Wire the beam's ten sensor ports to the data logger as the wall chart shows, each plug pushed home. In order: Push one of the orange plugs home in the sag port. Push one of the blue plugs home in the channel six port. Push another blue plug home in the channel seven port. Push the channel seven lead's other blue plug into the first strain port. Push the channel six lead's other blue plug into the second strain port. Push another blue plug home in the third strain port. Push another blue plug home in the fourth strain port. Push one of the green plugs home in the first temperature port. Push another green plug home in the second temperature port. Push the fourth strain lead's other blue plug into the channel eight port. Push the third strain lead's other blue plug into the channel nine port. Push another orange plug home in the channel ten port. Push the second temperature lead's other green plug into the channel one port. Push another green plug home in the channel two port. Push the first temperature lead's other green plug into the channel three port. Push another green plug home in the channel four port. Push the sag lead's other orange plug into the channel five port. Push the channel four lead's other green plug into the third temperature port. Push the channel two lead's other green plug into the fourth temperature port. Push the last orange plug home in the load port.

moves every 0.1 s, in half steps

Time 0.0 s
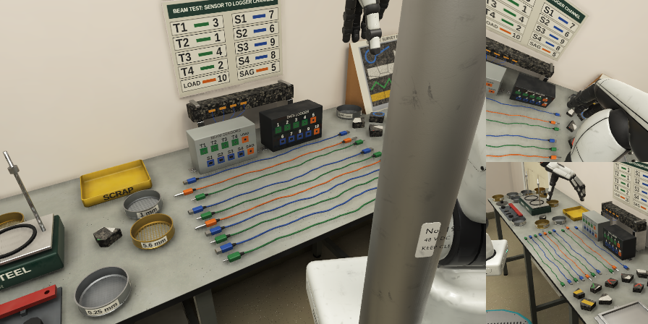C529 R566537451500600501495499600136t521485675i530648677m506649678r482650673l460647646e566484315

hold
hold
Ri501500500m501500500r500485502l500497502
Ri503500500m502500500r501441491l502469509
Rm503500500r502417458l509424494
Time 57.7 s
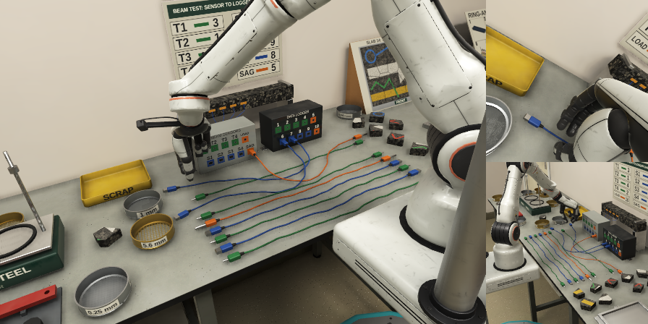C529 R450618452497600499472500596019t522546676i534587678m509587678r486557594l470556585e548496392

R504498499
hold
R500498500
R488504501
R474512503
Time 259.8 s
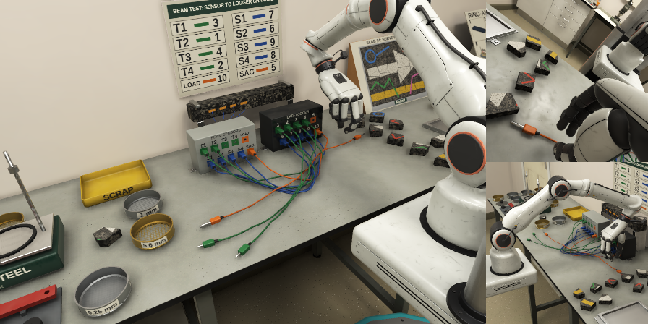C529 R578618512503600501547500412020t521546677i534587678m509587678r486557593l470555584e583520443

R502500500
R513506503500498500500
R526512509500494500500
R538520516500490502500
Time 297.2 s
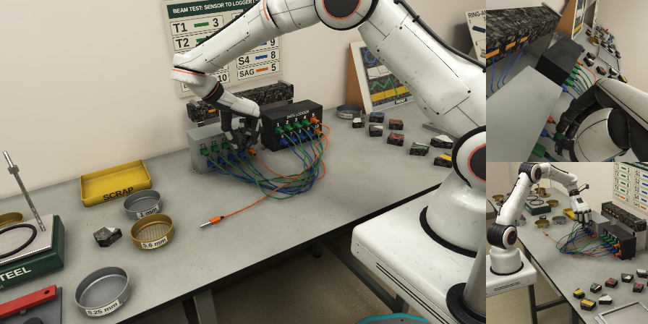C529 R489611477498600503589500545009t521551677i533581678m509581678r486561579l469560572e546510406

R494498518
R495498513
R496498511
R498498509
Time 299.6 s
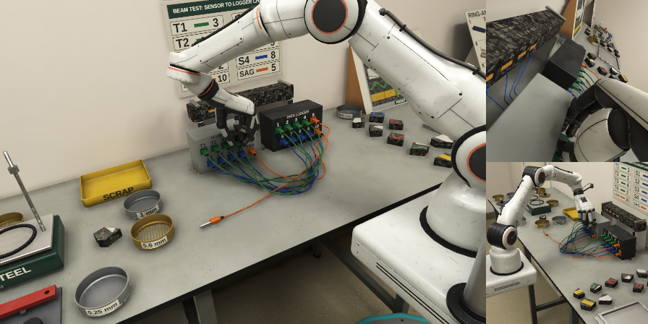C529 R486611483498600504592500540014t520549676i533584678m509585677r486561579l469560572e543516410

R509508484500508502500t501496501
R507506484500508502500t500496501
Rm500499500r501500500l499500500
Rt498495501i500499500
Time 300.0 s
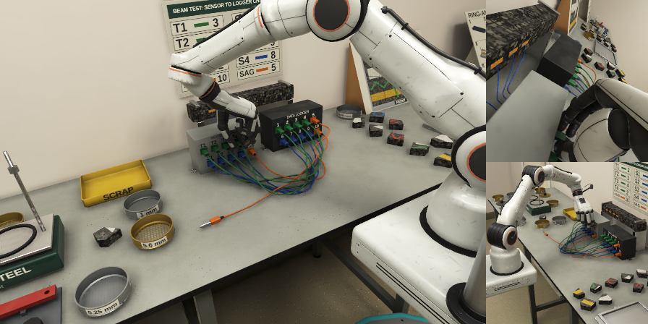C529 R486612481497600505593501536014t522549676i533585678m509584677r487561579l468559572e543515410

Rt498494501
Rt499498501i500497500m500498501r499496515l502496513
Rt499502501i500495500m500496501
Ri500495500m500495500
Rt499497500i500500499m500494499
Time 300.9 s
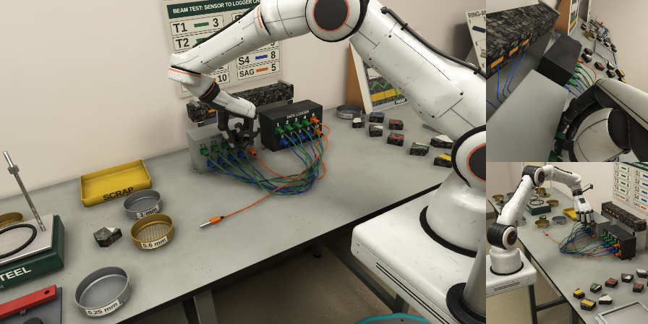C529 R486612481497600504593501536007t522552676i534582678m509579678r486557592l470555583e543515410

Rr500500496l501501496
R496494501r500500496l501501496
R493492504r500501496
R492492510r500501496l500501497
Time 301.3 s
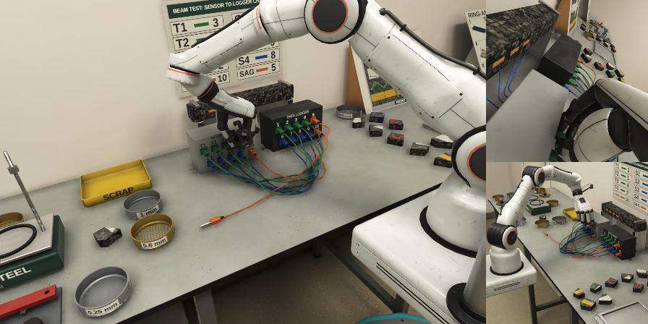C529 R486612481498600504593501536006t522553676i533582679m509579677r486557587l470557578e542516410

R491494516r500501496l500501497
R490496521
R488494521r500501496l500501497
R490494519
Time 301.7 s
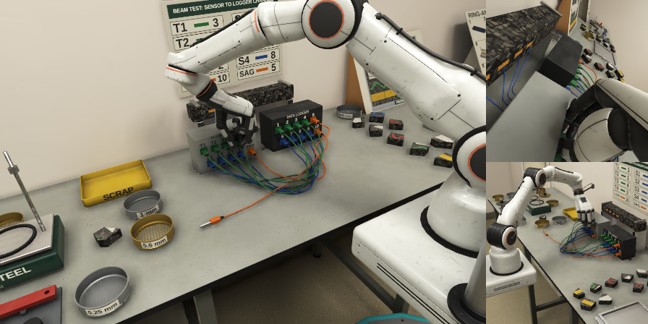C529 R485612482498600503594500535006t521554676i533583679m509579677r486558582l470558574e541519412

hold
Rr499502499l500501499
hold
hold
R497496507t503519493i498487495m499491496r500499502l501499502
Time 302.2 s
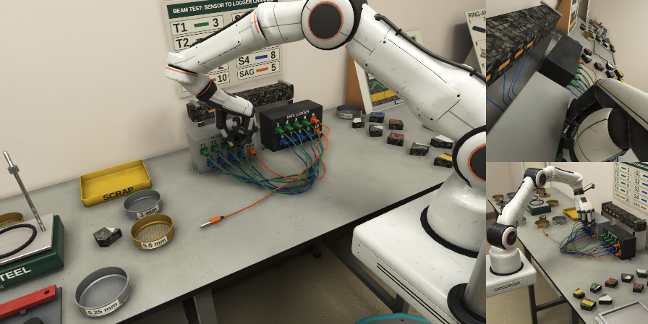C529 R485612482498600503594500535006t521554676i533583679m509579677r486560580l469559572e541519412

R502496502t501504498i500497498m500500499r500499505l501498505
R502498502t500494500i501503499m500507500r500498511l502496508
R502496502t500493501i500503499m500507501l501498509
Rt500492502i500503500m500506501r500499506l500499506
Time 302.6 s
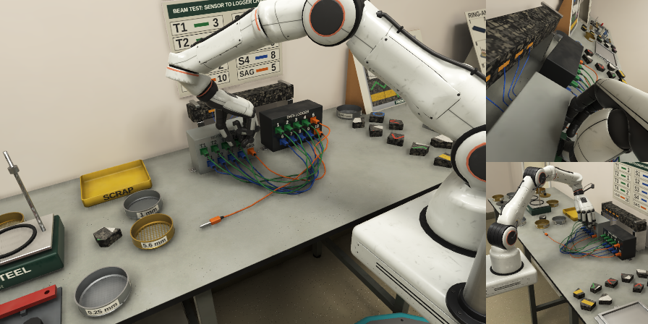C529 R485612483498600504593501536014t521551675i534586678m509586678r486558591l470556582e542517411

R504494499t501491502i500502500r500500503
R503490497t501491502i500501500m501500500r500500502l500500502
R503482495500498500500t501491502m500499500
R504468489500496500500i500499500
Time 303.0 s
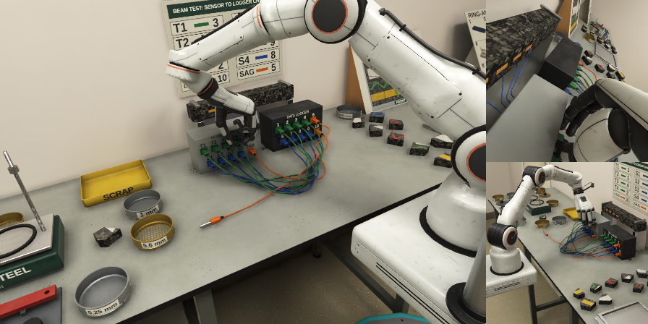C529 R486609482498600504593501537021t522546677i534587678m509587678r486557593l470556585e543516411

R506454478500490500500t499493501
R507464464500480500500t499497500
R505484454500470500500t499503499
R502498451500464500500t500505499
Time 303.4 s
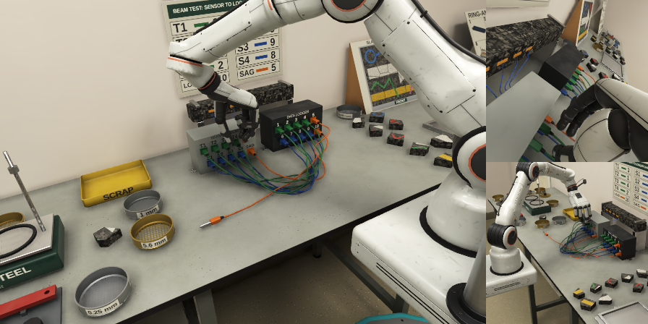C529 R486604474497600504585501553023t521543677i534586678m509587678r486557594l470556585e548507404

R500502453500462500500
R500502453500462500500
R502502453500464500500t500501500
R502500453500464500500
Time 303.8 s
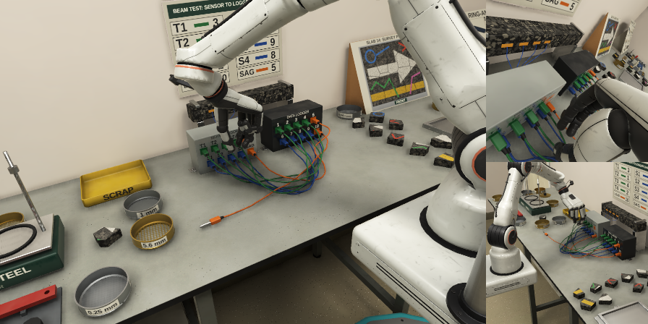C529 R486605464496600503566500575020t522546677i534586678m509587678r486557594l470556585e555499395

R500500453500464500500
R500500451500464500500
R502500451500464500500
R502498453500464500500
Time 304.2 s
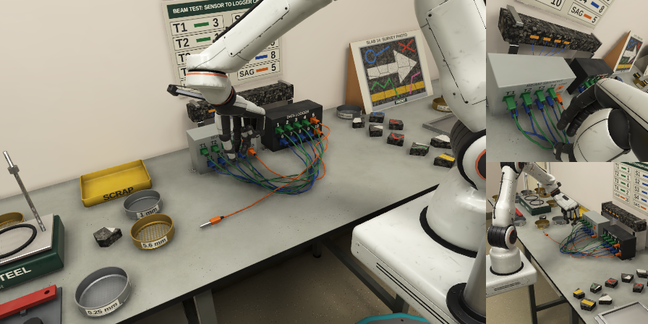C529 R485605453496600502543500590020t522546677i534586678m509587678r486557594l470556585e563493388

R500498453500462500500
R500500453500462500500
R500502453500464500500
R501506457498464500500
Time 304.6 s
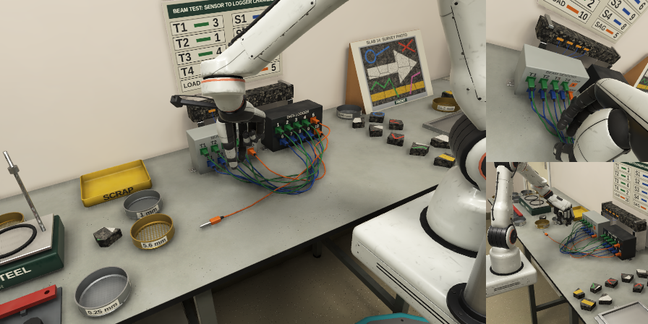C529 R485606443496600501516499599020t522546677i534586678m509587678r486557594l470556585e571488383

R501508457498464500500
R501510457500464500500
R499512457500462500500
R500516459498464500500
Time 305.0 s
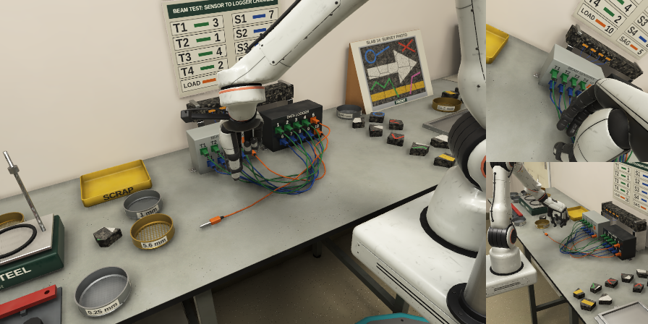C529 R485609433497600500487499599020t522546677i534586678m509587678r486557594l470556585e578486380

R500518459498464502500
R500520459498462502500
R500520461498464500500
R500522463500464500500
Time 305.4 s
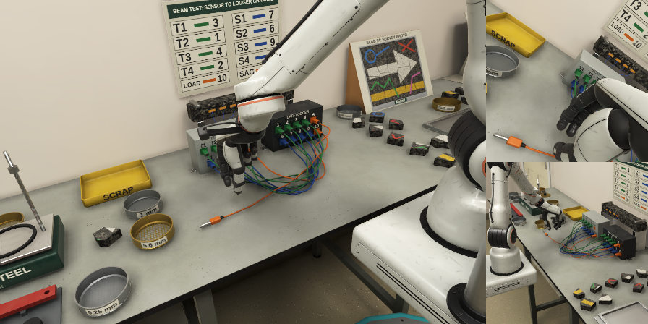C529 R484614424497600499460500592020t522546677i534586678m509587678r486557594l470556585e582484378

R501522467500466502500
R501518475498476502500
R501512484498484500500
R500504492498492500500
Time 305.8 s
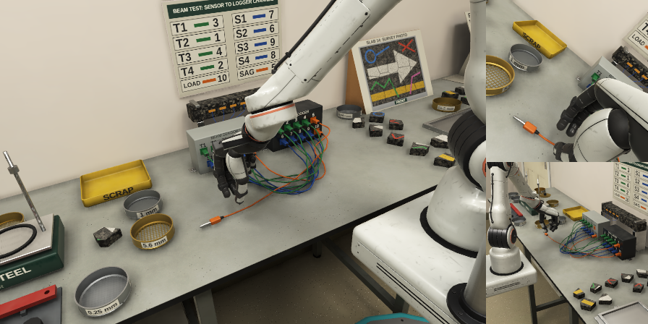C529 R484618419497600499444499583020t522546677i534586678m509587678r486557594l470556585e584484378

hold
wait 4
R502498502
hold
hold
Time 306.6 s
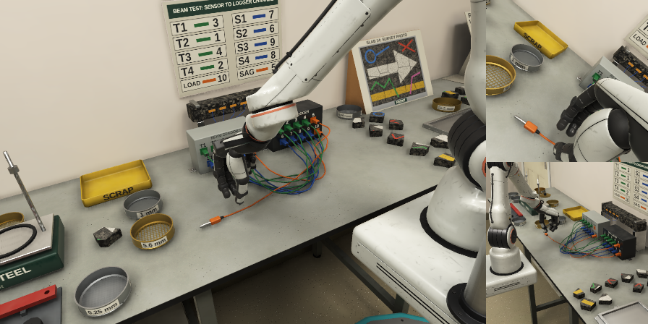C529 R484617419497600498444500583020t522546677i534586678m509587678r486557594l470556585e584484378

hold
R489506494
R475512489500502500500
R463520481500504500500
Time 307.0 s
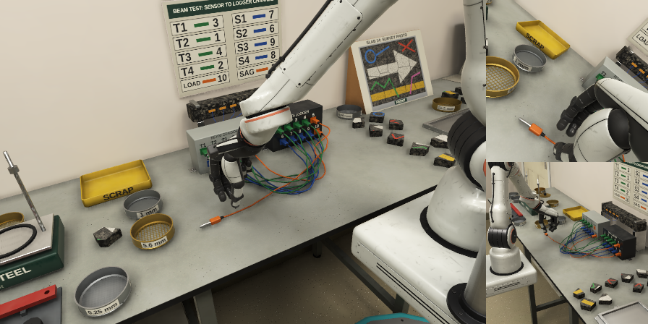C529 R480620417497600498445500584020t522546677i534586678m509587678r486557594l470556585e581485378

R457522479500506500500
R459524480
R468520484500504502500
R479520490
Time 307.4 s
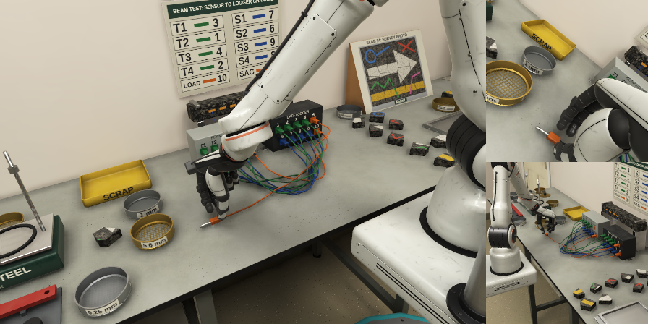C529 R472625413497600498448500586020t522546677i534586678m509587678r486557594l470556585e570488378

R491520494
R498522498
R500520500
R502512500
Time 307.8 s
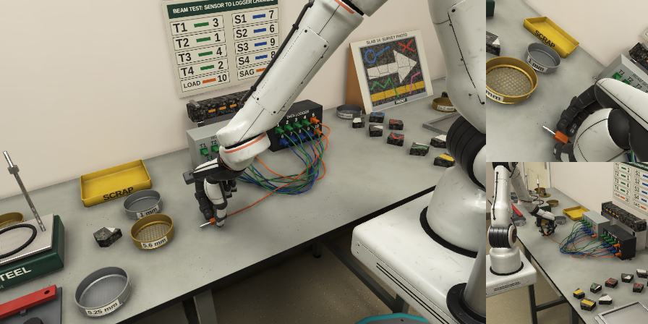C529 R471630413497600498448500586020t521546677i534586678m509587678r486557594l470556585e565490379

hold
hold
Rt500502500i500497500m500497500
Rt500505500i500495500m500495500
Ri500495500m500495500
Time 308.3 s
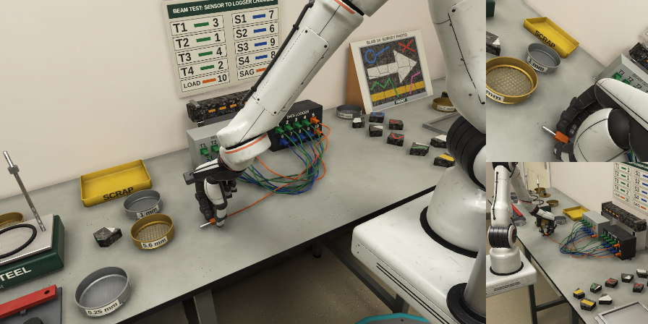C529 R471629413497600498448500586016t521547677i534584678m509584678r486557594l470556585e565490379

Rt500505500i500495500m500495500
R502502502t500502500i500499500m500499500
Rt501512496i499495498m500496498r500500498l501500498
Rt502524492i498490496m499491495r500500496l501500496
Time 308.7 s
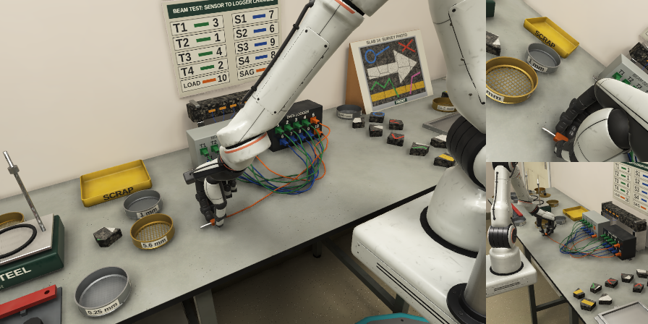C529 R471629413497600498448500586011t521549677i534581678m509581678r486557592l470556584e565490379

Rt503531488i497486494m499487493r500500496
Rt503529489r500500496l501501496
R502496502t503530489i497486495m499487494r500500496l501501496
R502490502r500501496
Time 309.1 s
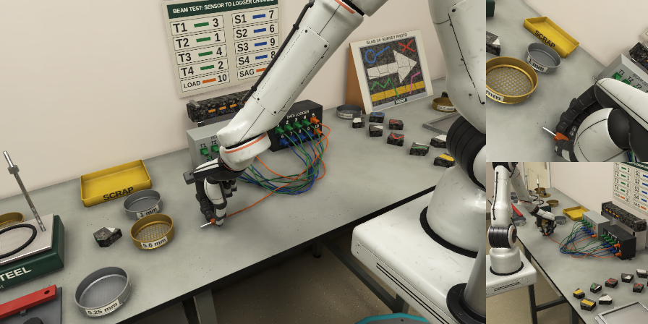C529 R471629413497600498448500586009t521551676i533581678m508581677r486557587l470557578e566490379

R502478502500502500500r500501496l500501497
R505464505500506500500t503529489r500501496l500501497
R510450516500516500500
R516446529500528500500i497485494r499501497l500501497
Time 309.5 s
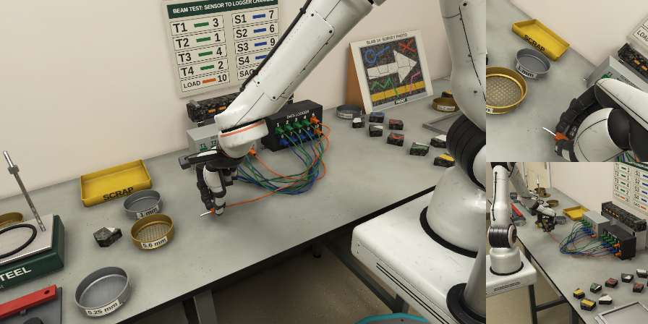C529 R472621415496600498456500590009t521551676i533581678m508581677r486558582l470558575e570488378

R520450535500534500500
R522456534500538498500r499502498l500501498
R522460536500538498500
R520466539500536498500
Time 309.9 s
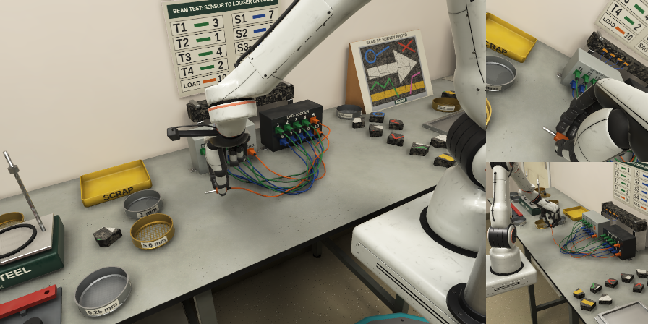C529 R476611423495600499483500598009t521551676i533581678m508581677r485560580l469559573e573487378

R521470541502536500500r500501499
R524476544502538500500
R526482546500538498500
R526484546500538498500
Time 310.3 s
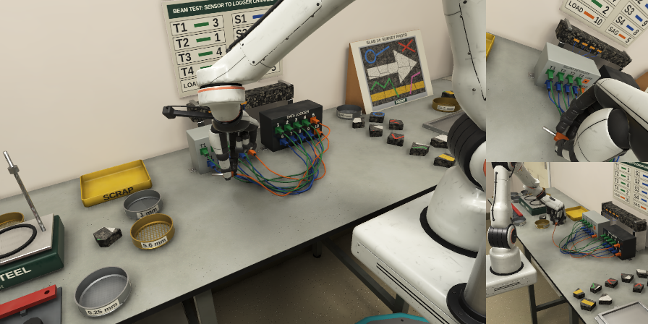C529 R481607433495600500511501599009t521551676i533581678m508581677r486561580l469559572e572488380

R524488548502538498500
R524492548502538500500
R527498550500538500500
R529498551500538500500
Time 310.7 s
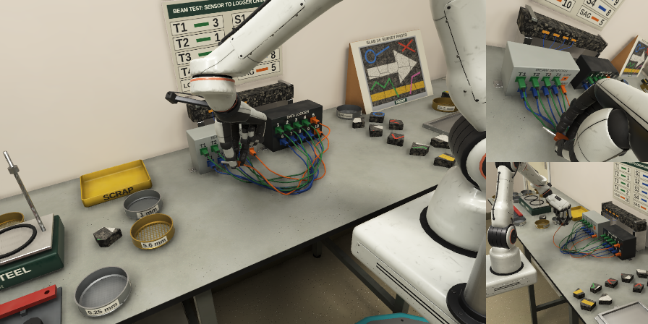C529 R486605444495600501539501592009t521551676i533581678m508581677r486561580l469559572e568490383

R529498551502536498500
R527498551502536498500
R527500551500538500500
R527498551500538500500
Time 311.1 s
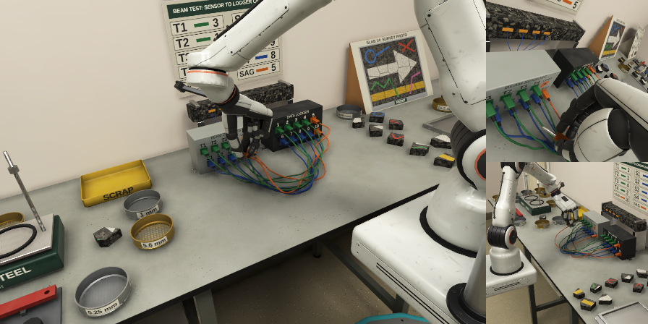C529 R492605455496600502564501577009t521551676i533581678m508581677r486561580l469559572e563493389

R527496551502536500500
R527498550502536500500
R527498550500536500500
R525498550500534498500
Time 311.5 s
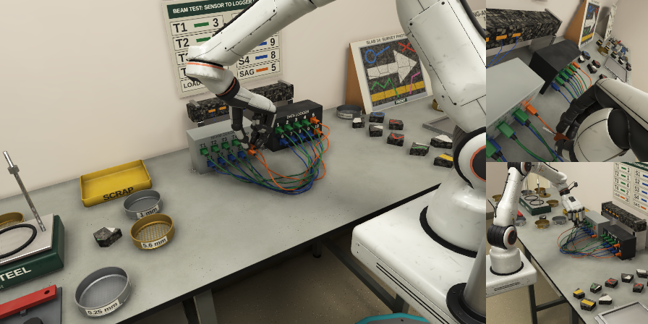C529 R497605467497600503582501557009t521551676i533581678m508581677r486561580l469559572e559497396

R523506550502532498500
R516518546502526500500
R507526535500516500500
R501528522500506500500
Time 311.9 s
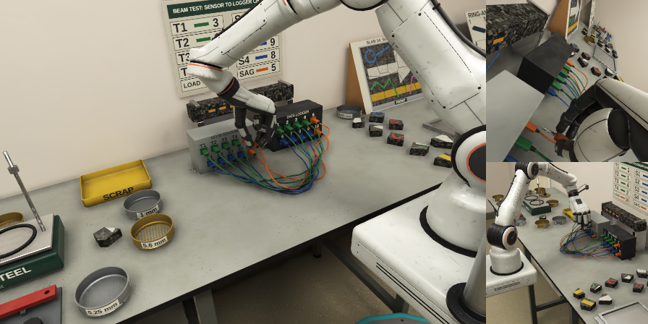C529 R499610476498600503591500542009t521551676i533581678m508581677r486561580l469559572e554503404

R498518511
hold
hold
hold
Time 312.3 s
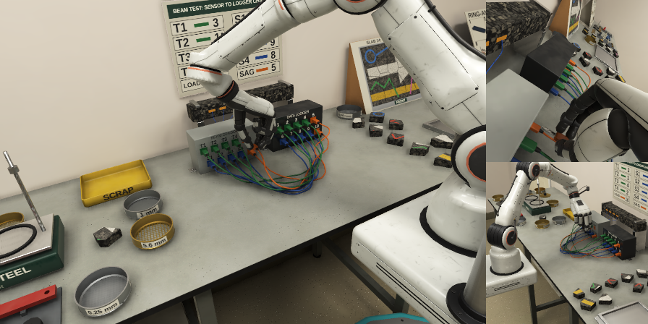C529 R499611477498600504591500542009t521551676i533581678m508581677r486561580l469559572e552504405

hold
Rt502529489m500487494
hold
hold
hold
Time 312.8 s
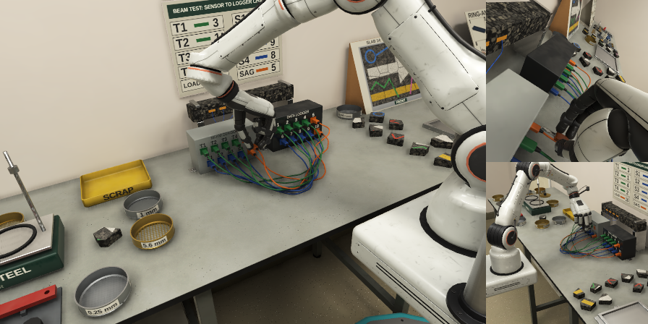C529 R499611477498600504591500542009t521551676i533581678m509581677r486561580l469559572e552504405

R497498507
R493496516500498500500
R494496520
R495496515
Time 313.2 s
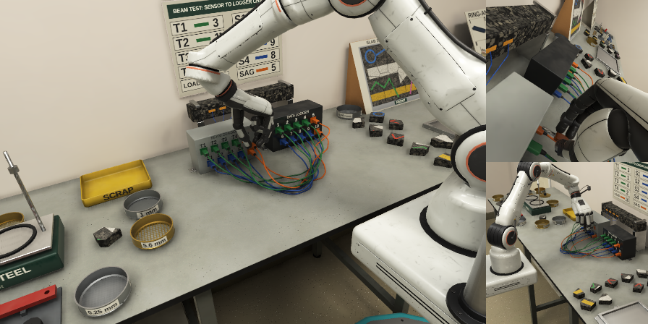C529 R497611480498600504590500543009t521551676i533581678m509581677r486561580l469559572e551506406

R496498511
R498500509
R497498507
R499496506
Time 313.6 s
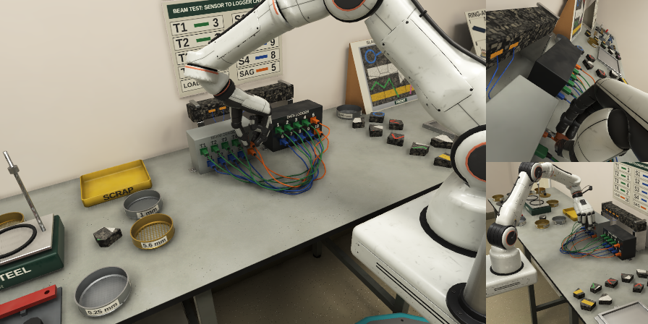C529 R496611482498600504590500543009t521551676i533581678m509581677r486561580l469559572e550508408

R499498506
R499498506
R499498506
R500498508
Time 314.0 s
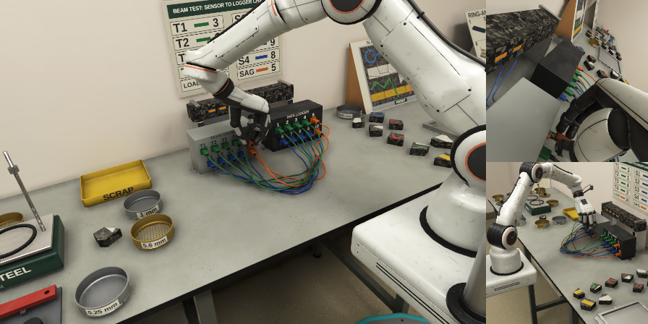C529 R495611483498600504590500543009t521551676i533581678m509581677r486561580l469559572e550508409

hold
hold
hold
R498498502
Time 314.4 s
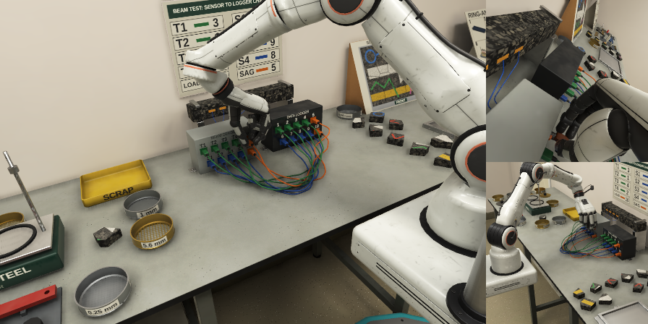C529 R495611484498600504590500543009t520551676i533581678m509581677r486561580l469559572e549509409

R495498507
R494498511
R495496513
R495498513
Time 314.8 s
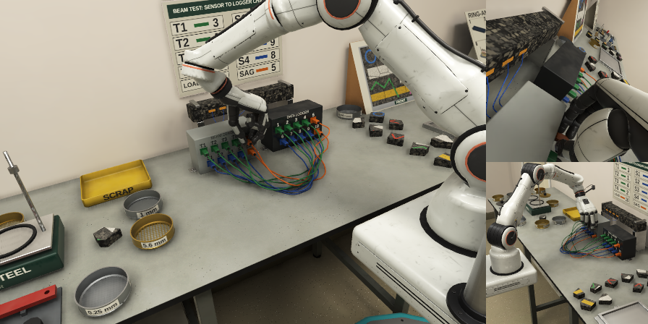C529 R494611486498600503590500543009t520551676i533581678m509581677r486561580l469559572e548511410

R494498511
R494496511
R494498511
R494498511
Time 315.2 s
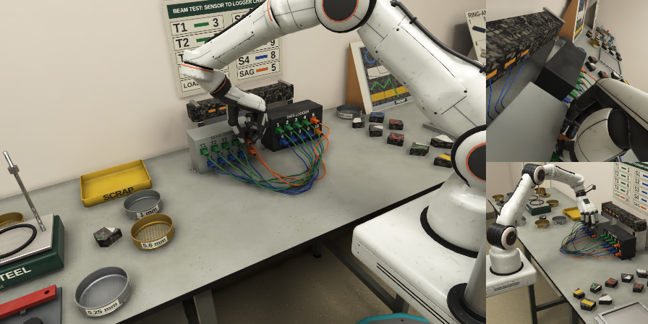C529 R494611487499600503591500542009t519551676i532581678m509581677r486561580l469559572e547512411

hold
hold
hold
R497498505t504522493i499489496m499490496
Rt501507498i500496499m500496499
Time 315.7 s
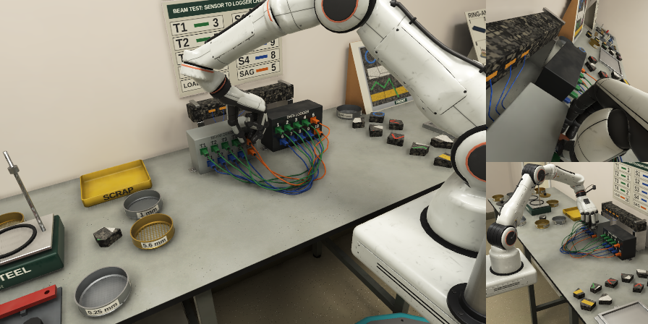C529 R493611487498600504591500542009t520551676i532581678m508581678r486561580l469559572e547512411

R499498504t500499500i500501500m500501500
R498498502t500499500i500501500
Rt500498500i500502500m500502500
R500498500
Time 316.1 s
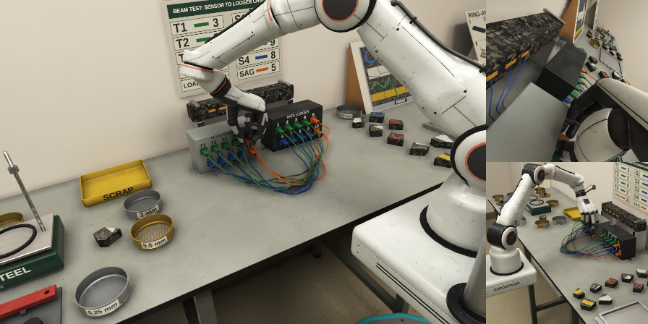C529 R493611487498600504590500543012t519550676i532583678m508584678r486561580l469559572e547512411

R505500493500508502500m500500499
R509504484500514502500t500497500i500501500m500500499
R507504484500510502500
hold
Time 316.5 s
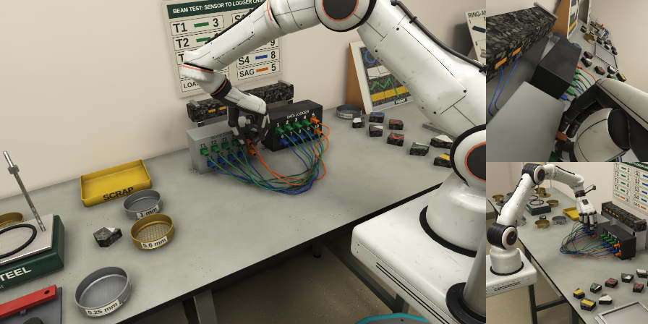C529 R494612485497600505593501536013t521550676i532584678m508584677r486561580l469559572e548511411

Rt498496501r501500500l499500500
hold
Rt500495502i502497500m500499501r500497514l501496512
Rt500496501i502495500m500496501
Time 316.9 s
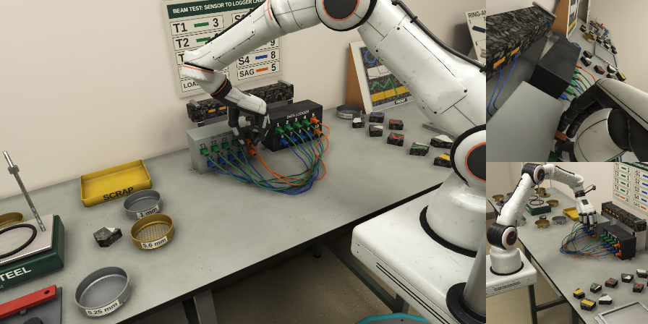C529 R494612485497600505593501536013t521550676i533583679m508584678r486558588l469556580e548511411

Ri501497500
Ri500500499m500494499
Rm500494499
Rt500504499i499494498m500498498
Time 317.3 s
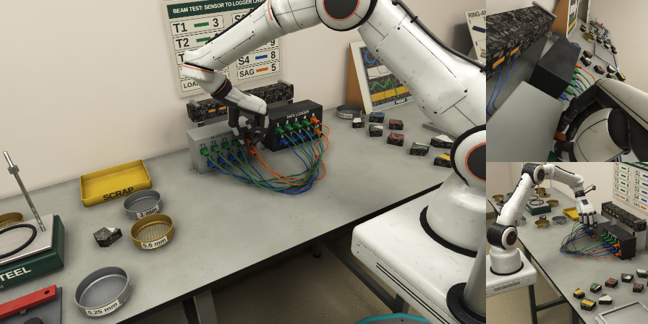C529 R494612485497600505593501536010t522549676i534583678m509579679r486558594l469555584e548511410

Rt501515496i498489497m500493496r500500497l501501497
Rt502525491i497485495m499488493r500500496l501501496
Rt503527490i497484495m499487494r500500496
R496496501m499487494r500500496l501501496
